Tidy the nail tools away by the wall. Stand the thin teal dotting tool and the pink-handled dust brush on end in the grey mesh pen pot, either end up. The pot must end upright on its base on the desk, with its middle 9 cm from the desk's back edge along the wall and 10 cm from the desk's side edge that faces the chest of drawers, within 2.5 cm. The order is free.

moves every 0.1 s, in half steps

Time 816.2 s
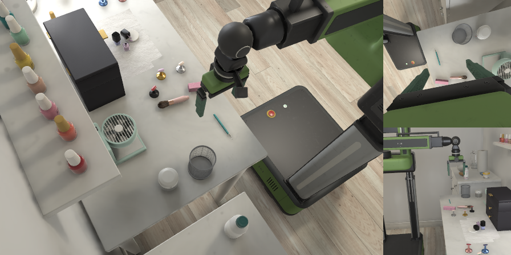C564 R531698366500600500415500447110e554631377

hold
R499500490495500497500
R496498472487500492500
R493496454478500485500
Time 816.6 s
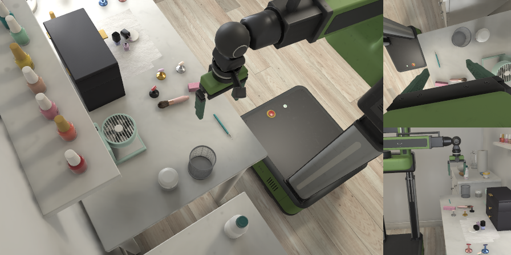C564 R531698364502600497415500447110e552631377

R491490441471500482500
R490484435467500479500
R492478432465500479500
R490472431464500477500
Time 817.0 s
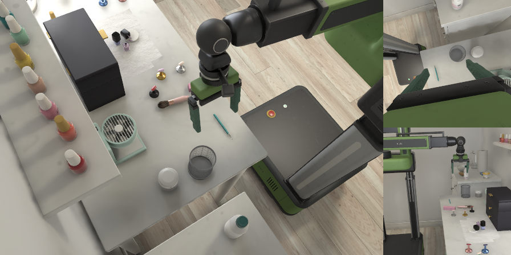C564 R529695351516596475415500447110e543631378

R490466431464500477500
R488460431464500477500
R488454433465500479500
R489454439467500481500
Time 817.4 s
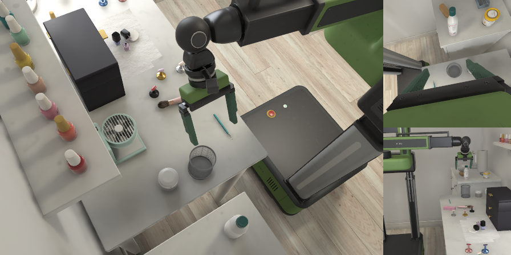C564 R527689340527586458416500446110e532631378

R491458451473500484500
R493468467480500489500
R497482482
hold
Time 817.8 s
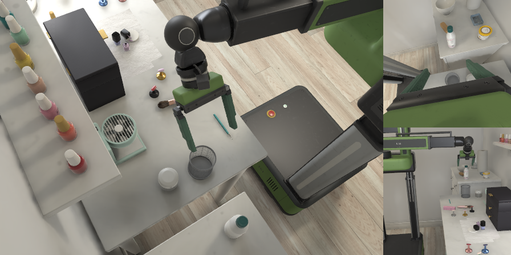C564 R526683333534577447416500446110e527631378

hold
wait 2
R498504502
R498514502e498514500
R500528500e500528500
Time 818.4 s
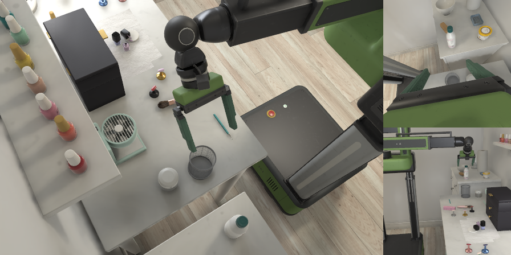C564 R526683333534577446416500446110e527632378

R500542500e500540498
R500556500e501548496
R500564500e503552493
R500564500e503552495
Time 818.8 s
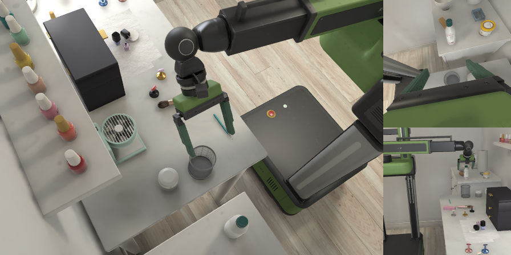C564 R526693333533578447416500446110e527640377

R500562500e501552496
R500558502e500552500
R500560502e500552500
R500560500e500552498
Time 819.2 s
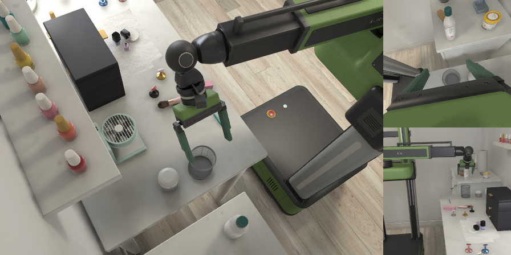C564 R526702333533579448416500446110e527650377

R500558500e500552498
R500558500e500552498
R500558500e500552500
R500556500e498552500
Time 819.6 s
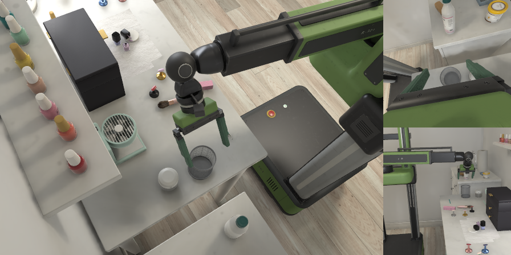C564 R526713333533579448416500446110e527660377

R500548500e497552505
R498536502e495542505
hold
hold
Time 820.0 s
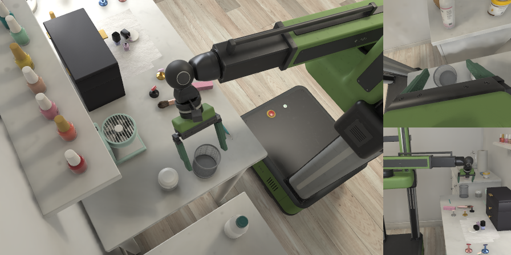C564 R526720333534577446416500446110e527668378

hold
hold
R526500510500504498500
R551500519500510498500
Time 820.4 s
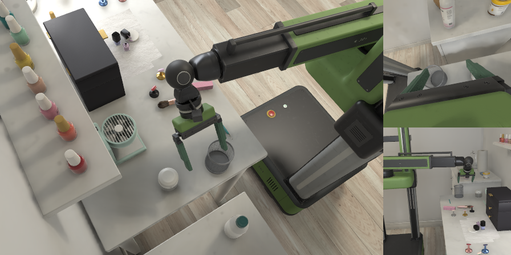C564 R526720333534577446416500447110e528668378

R569500526500512500500
R569498526500512500500
R545498520
hold
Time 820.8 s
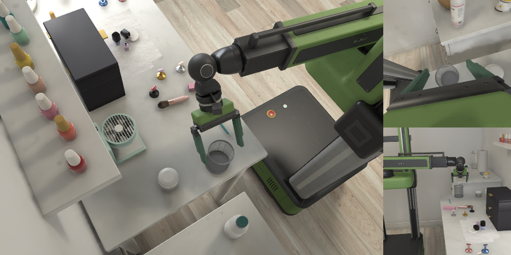C564 R538720337530577444412500453110e542668384

R504500501
R500500500
hold
hold
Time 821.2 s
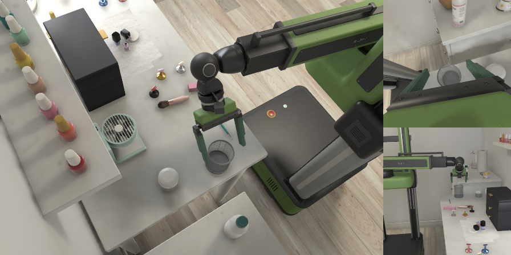C564 R539720338530577444412500453110e542668385

R500508500e500508498
R500524500e500522498
R500542500e500540498
R500558500e501550496
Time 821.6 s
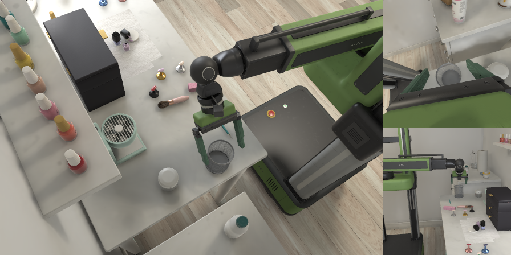C564 R539725338530577444412500453110e542672385

R500568500e503554492
R500566500e503552493
R500560500e500552498
R500556500e498552500
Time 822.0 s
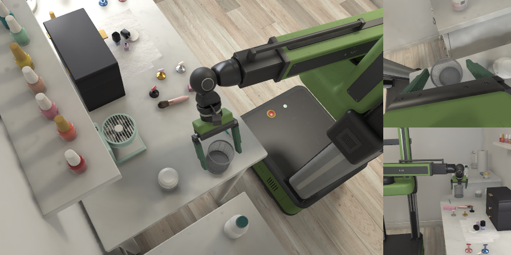C564 R539736338529578445412500453110e543682384

R500548502e497552505
R498532502e497536505
hold
R500500500
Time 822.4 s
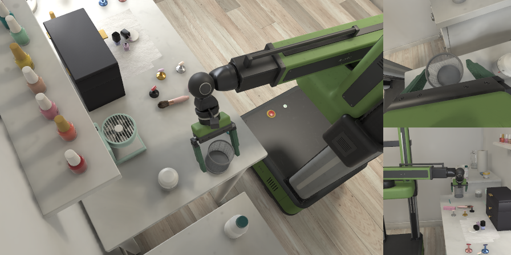C564 R539741338530577444412500453110e542689385

hold
hold
R500500500500500500465
hold
hold
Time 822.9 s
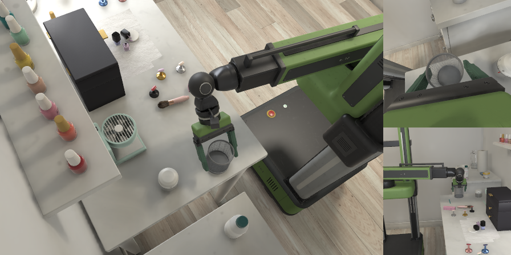C564 R539741338530577444412500453087e542689385

hold
hold
hold
R500498500
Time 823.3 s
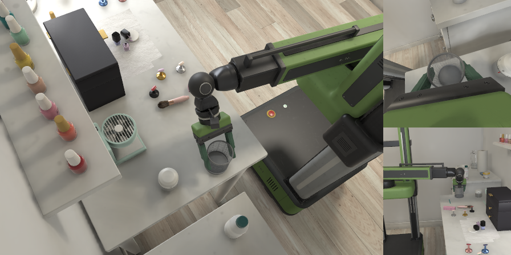C564 R539741338530577444412500453077e542689385

R500490500e500488498
R500472500e500472498
R500454500e498456500
R500440500e496448503
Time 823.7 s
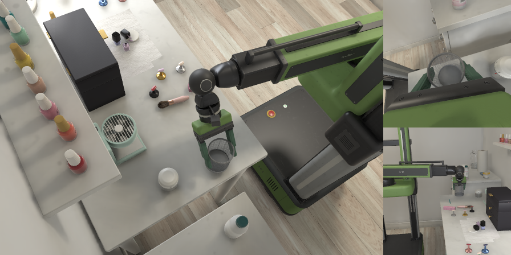C564 R539735338530577444412500453077e542685385

R500434502e495446507
R500434502e497448505
R500440500e498448502
R500452500504500501500e501448494
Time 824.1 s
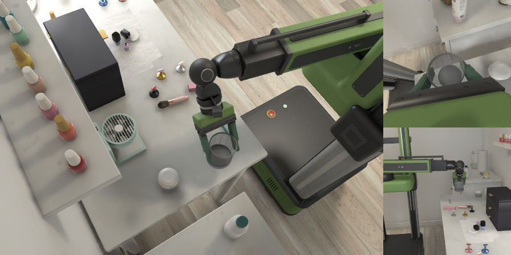C564 R539725338531576443412500453077e542675385

Re503464493
R500488500
hold
hold
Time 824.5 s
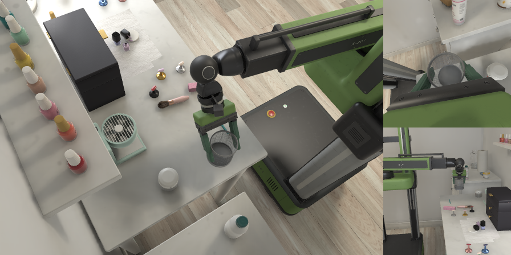C564 R539722338530577444412500453077e542671384

hold
R479498483500510500500
R456498464500518500500
R431500441500530500500
